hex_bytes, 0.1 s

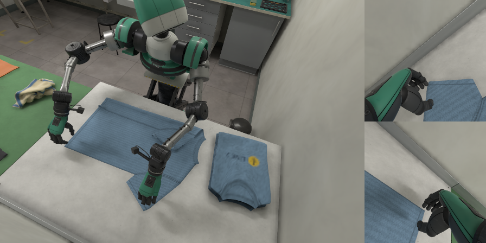R -528 801 443, 0 100 1, -34 0 -94, 36, tips 15 22 124, 21 72 125, 4 72 125, -13 73 121, -28 75 109. L -91 782 182, -1 100 0, 36 1 93, 36, tips 15 -22 124, 21 -72 126, 4 -72 126, -13 -73 122, -28 -75 109. Base. Camera 856, 6 81 58, 100 -7 0

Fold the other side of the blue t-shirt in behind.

7FC806836800800800A0680080080080080080080080080080080080080080080080D7B584F7FA801810A03800800800800800800800800800800800800800800800800800800
